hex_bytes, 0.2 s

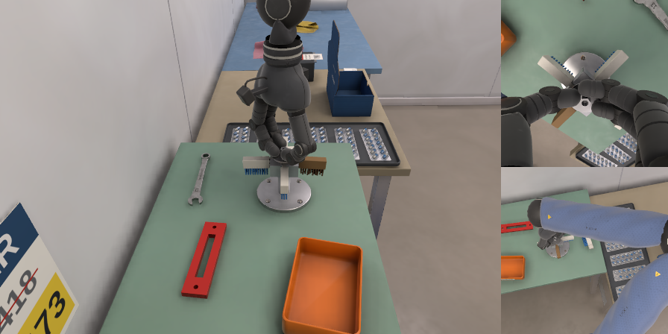R 39 378 546, -1 100 -1, -55 0 84, 5, tips 0 -16 160, 15 2 157, -15 20 161. Base. Camera 1360, -3 59 80, 100 5 0

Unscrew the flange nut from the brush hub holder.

8038257F67FA7FFB9FD668007D17FA8008648128008227F9800800800
